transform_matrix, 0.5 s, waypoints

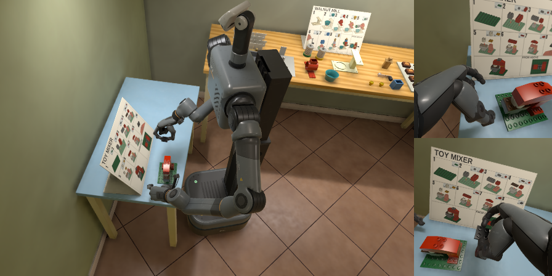R 352 -32 164, 11 38 -92, 90 -43 -8, 15, tips 17 24 109, 26 66 109, 6 45 64, -14 43 57. L 401 185 65, -16 -62 -76, -99 12 12, 45, tips 17 -4 122, 27 -88 123, 6 -44 75, -13 -40 67. Base. Camera 399 868 1328, -18 -59 -79, -98 20 7
right matrix: 0.426 0.899 0.105 0.352 0.817 -0.432 0.382 -0.032 0.389 -0.077 -0.918 0.164; gripper: 0.015; thumb: 0.017 0.024 0.109; index: 0.026 0.066 0.109; middle: 0.006 0.045 0.064; ring: -0.014 0.043 0.057
left matrix: -0.016 -0.986 -0.164 0.401 -0.773 0.116 -0.624 0.185 0.634 0.117 -0.764 0.065; gripper: 0.045; thumb: 0.017 -0.004 0.122; index: 0.027 -0.088 0.123; middle: 0.006 -0.044 0.075; ring: -0.013 -0.040 0.067
base: 0.000 0.000 0.000

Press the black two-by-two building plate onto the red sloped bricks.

right matrix: 0.369 0.926 0.077 0.353 0.842 -0.368 0.395 0.068 0.394 -0.081 -0.916 0.128; gripper: 0.000; thumb: 0.019 0.033 0.105; index: 0.025 0.056 0.105; ring: -0.013 0.043 0.057
left matrix: -0.016 -0.986 -0.164 0.401 -0.773 0.116 -0.624 0.185 0.635 0.117 -0.764 0.065; ring: -0.013 -0.040 0.066
